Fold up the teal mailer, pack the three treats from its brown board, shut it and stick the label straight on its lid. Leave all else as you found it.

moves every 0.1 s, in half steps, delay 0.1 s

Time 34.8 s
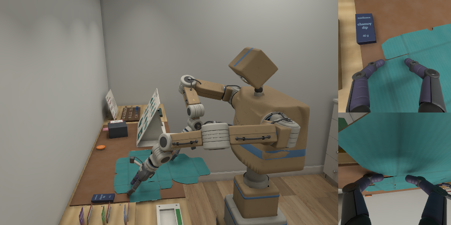C517 R496669581439577483510486402045t500469632i500530631e526580633 L455666510440577520514486598045t500531646i500469646e539590466

Li500498501 B481508500
B484507500
hold
hold
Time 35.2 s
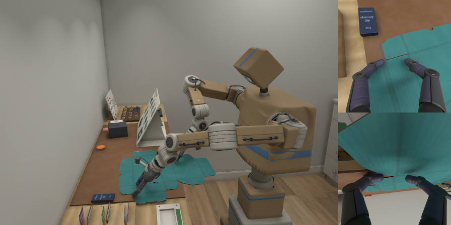C517 R504669579439577483510486402045t500469632i500530631e532580630 L462666508440577520514486598046t500531646i500468647e545590463

Rt500500499
Rt500498500 Li500499501
Rt500497501 Li500500501
Rt500497501
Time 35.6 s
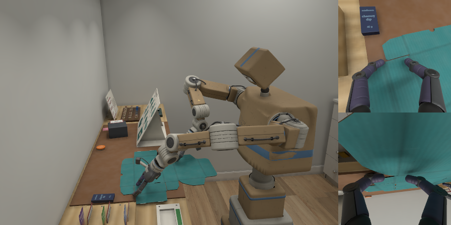C517 R503670578439578483510486402043t500470630i500530631e532580630 L461666508440578520514486598046t500531646i500468647e545590464

Rt500497501
hold
Rt500497502
hold
R498486502 L502496502500500500500i500500501
R490462503
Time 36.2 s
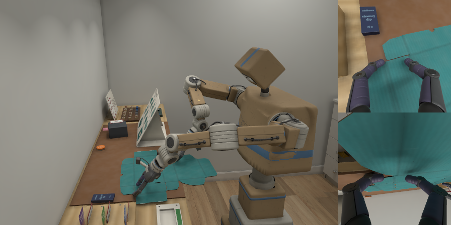C517 R503669578439578483510486402044t500469631i500530631e532580630 L461666507440578519514486598045t500531646i500469647e545590464

R470452503500500502500t500500499
R439468505500498504500t500501498
R415486506500498504500 Li500501500
R407496508499498506500t500501499e499520530 L502498500i500501499
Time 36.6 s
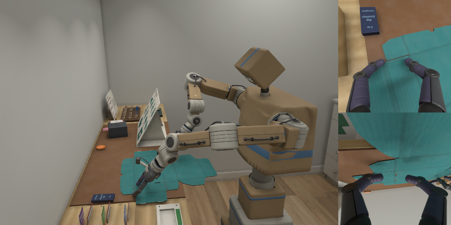C517 R493662579438577482511486402045t500468631i500530631e533577636 L461666508440578519514486598045t500531646i500469647e545590464

R403498507499498506500e497520514
R407498506499496506500e495522506 Li500501499
R405498508499496508500e494526499
R407498508e493528489
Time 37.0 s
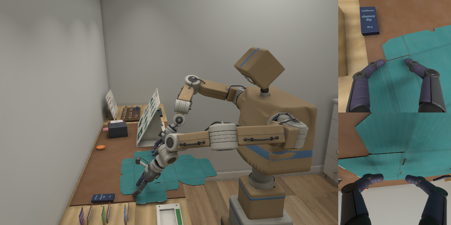C517 R471662580436574481513486402045t500469630i500530631e533581639 L461666508440578519514486598044t500531646i500470646e545590464

R407498506499498506500e492528477
R405498506499498508500e489532465
R419506505499498508500e491536463
R444520503
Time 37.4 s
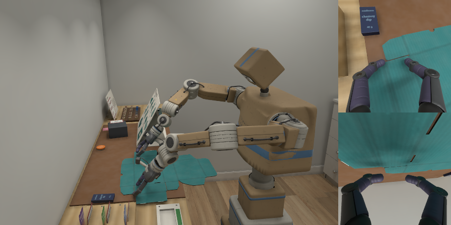C517 R450663582433572480515486402045t500469630i500530631e531587635 L461666508440578520514486598044t500531646i500470646e546590464

R470528501
R492528501
R506522501
R516510501e499518510
